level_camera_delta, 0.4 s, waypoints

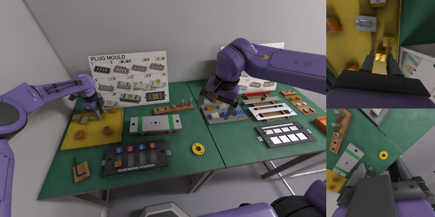R 189 375 328, 0 100 0, 86 0 -51, 94. L -350 565 464, 0 100 0, 13 0 99, 36. Base. Camera 596, 0 74 67, 100 0 0

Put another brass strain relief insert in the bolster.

R500500500 L500501500500500500464 B500500500
